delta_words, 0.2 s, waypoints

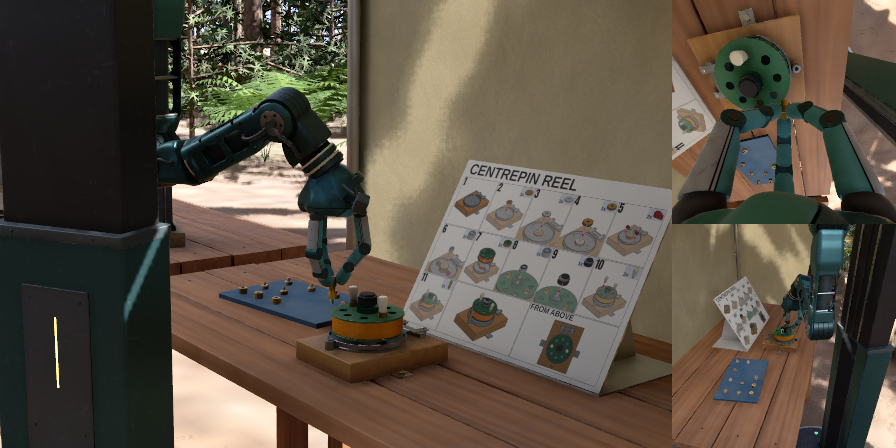R -4 347 1457, 0 100 1, -100 0 8, 7, tips 0 -12 152, 10 6 152, -10 6 152. Base. Camera 477, 0 18 98, 100 -1 0

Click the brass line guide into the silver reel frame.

R left 1 down 6 near 29 tipnear 1 cw 11 close 7t500512494i484491490m516491490 B500500500
